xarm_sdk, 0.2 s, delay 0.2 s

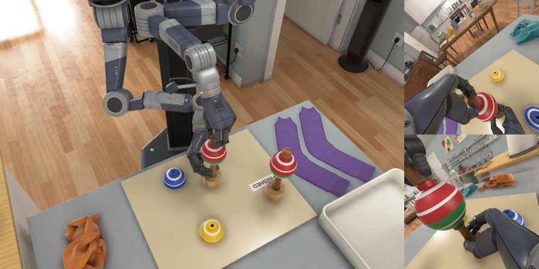R 519 70 81, 74 47 -47, 54 -84 0, 16, tips 16 30 124, 25 60 126, 6 62 125, -10 43 56, -22 42 51. L 521 74 248, -1 -1 -100, -92 -39 2, 20, tips 16 -29 124, 23 -64 125, 6 -64 125, -10 -41 58, -22 -40 52. Base. Camera 1140 -35 1016, -64 8 -77, 12 99 0
right.set_servo_cartesian([518.6, 69.5, 80.5, -179.9, -62.0, 32.3])
right.set_gripper_position(141)
right.move_thumb(15.8, 29.7, 124.2)
right.move_index(24.9, 59.5, 125.6)
right.move_middle(6.2, 61.7, 125.0)
right.move_ring(-10.1, 43.0, 56.0)
right.move_little(-21.9, 42.0, 50.7)
left.set_servo_cartesian([521.0, 74.0, 247.7, 179.0, -0.5, -66.9])
left.set_gripper_position(175)
left.move_thumb(15.8, -28.9, 124.1)
left.move_index(23.1, -63.6, 124.8)
left.move_middle(6.4, -63.6, 125.3)
left.move_ring(-9.9, -40.7, 57.7)
left.move_little(-21.6, -40.5, 52.4)
base.move(0.0, 0.0, 0.0)

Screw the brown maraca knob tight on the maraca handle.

right.set_servo_cartesian([519.0, 70.0, 80.8, -180.0, -62.1, 32.5])
right.set_gripper_position(8)
right.move_thumb(20.1, 59.7, 112.2)
right.move_index(20.3, 40.4, 117.4)
right.move_middle(5.7, 50.0, 120.1)
right.move_ring(-10.5, 42.5, 55.9)
right.move_little(-21.3, 41.1, 51.1)
left.set_servo_cartesian([521.0, 74.6, 247.0, 179.8, -0.5, -108.8])
left.set_gripper_position(45)
left.move_thumb(15.2, -44.8, 119.1)
left.move_index(22.3, -57.5, 123.1)
left.move_middle(6.1, -55.1, 122.2)
left.move_ring(-9.8, -41.9, 56.1)
left.move_little(-21.7, -41.8, 50.6)
